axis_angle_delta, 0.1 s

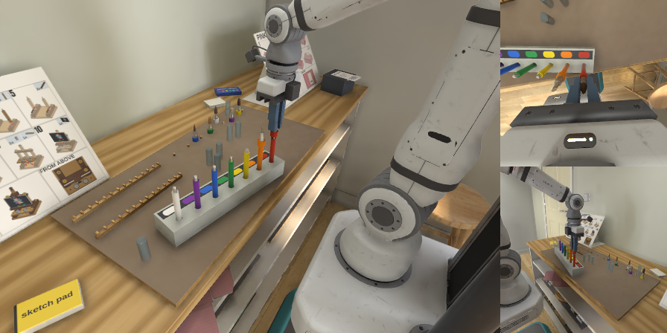R 363 -84 168, 0 0 -100, -12 -99 0, 12. Base. Camera 111 499 502, 38 -71 -59, -86 -50 5

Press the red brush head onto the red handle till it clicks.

position: 0.0 0.0 -0.6; gripper: 0.8
base: 0.0 0.0 0.0
